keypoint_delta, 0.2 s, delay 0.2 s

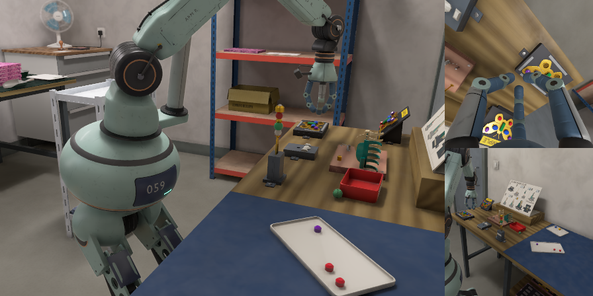R 316 272 1215, -1 100 0, 17 0 99, 18, tips 0 -17 147, 15 8 147, -15 9 147. Base. Camera 1172, 1 32 95, 100 -2 0

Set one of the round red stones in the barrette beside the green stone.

R483466407498501496501501504t500500499i500500500m500500500
